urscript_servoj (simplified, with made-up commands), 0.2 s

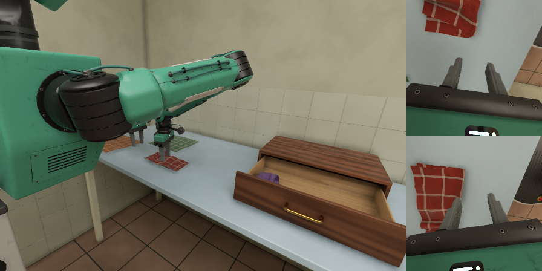R joints 105 22 -122 114 -91 60 -15, 483 -59 88, 5 1 -100, -97 -25 -5, 46. L joints 82 44 -95 113 78 -81 -23, 526 173 92, 5 -1 -100, -100 7 -5, 42. Torso joints 633. Base. Camera -153 -612 462, 83 46 -31, 50 -87 4
right: servoj([1.8287, 0.3807, -2.1308, 1.9950, -1.5873, 1.0447, -0.2599])
right: rq_move(148)
left: servoj([1.4383, 0.7671, -1.6586, 1.9797, 1.3600, -1.4174, -0.4083])
left: rq_move(158)
set_torso([0.633])
set_base([0.000, 0.000, 0.0000])

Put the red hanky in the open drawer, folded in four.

right: servoj([1.8159, 0.3444, -2.0919, 1.9036, -1.4808, 1.0898, -0.6339])
right: rq_move(141)
left: servoj([1.4695, 0.8002, -1.6418, 1.9112, 1.4431, -1.4464, -0.5220])
set_torso([0.638])
set_base([0.000, 0.000, 0.0004])
